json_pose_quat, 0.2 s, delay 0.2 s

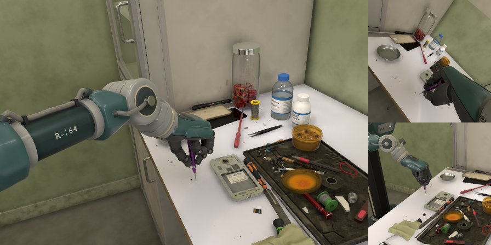R 559 -259 66, 9 6 -99, 94 33 11, 1, tips 16 38 124, 24 54 126, 6 55 125, -10 42 60, -22 40 54. Camera 398 -757 447, 26 83 -49, 94 -33 -8
{"arm": {"position": [0.559, -0.259, 0.066], "rotation": [0.021, 0.575, 0.816, 0.051], "gripper": 0.001, "thumb": [0.016, 0.038, 0.124], "index": [0.024, 0.054, 0.126], "middle": [0.006, 0.055, 0.125], "ring": [-0.010, 0.042, 0.060], "little": [-0.022, 0.040, 0.054]}}

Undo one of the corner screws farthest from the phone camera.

{"arm": {"position": [0.559, -0.259, 0.062], "rotation": [0.020, 0.575, 0.816, 0.051], "gripper": 0.000, "thumb": [0.017, 0.043, 0.123], "index": [0.023, 0.051, 0.124], "middle": [0.006, 0.054, 0.124]}}
